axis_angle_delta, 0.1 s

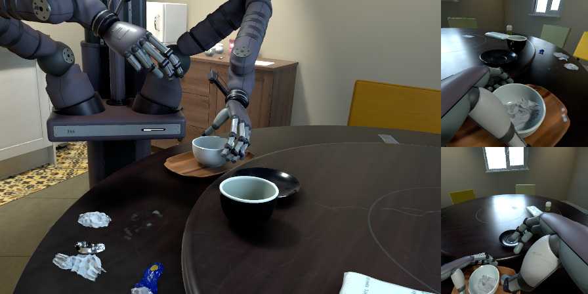R 581 108 208, -10 66 -74, 94 31 16, 58, tips 9 5 139, 21 91 140, 4 65 140, -9 36 58, -23 35 52. L 553 226 10, 24 -60 -76, -96 -26 -10, 114, tips 15 32 133, 21 -117 137, 4 -116 137, -13 -117 132, -29 -117 115. Camera 1516 -4 359, -91 24 -33, 24 97 5

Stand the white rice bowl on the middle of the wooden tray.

right position: 0.0 0.0 0.0; gripper: 5.8; thumb: 0.0 -0.1 0.1; index: 0.0 0.0 0.0; middle: 0.0 0.0 0.0; ring: 0.0 0.0 0.0; little: 0.0 0.0 0.0
left position: 0.0 0.1 0.2; thumb: 0.0 0.1 0.0; index: 0.0 0.1 0.0; middle: 0.0 0.0 0.0; ring: 0.0 0.0 0.0; little: 0.0 0.0 0.0
